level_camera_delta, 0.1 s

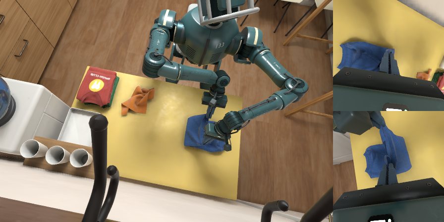R 267 875 283, -7 84 -54, -98 5 19, 4. L 241 877 153, -31 92 -24, -95 -27 18, 3. Base. Camera 1796, 6 94 33, 100 -6 0

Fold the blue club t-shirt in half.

R531510494500500499501 L530510493501500503499 B500500500
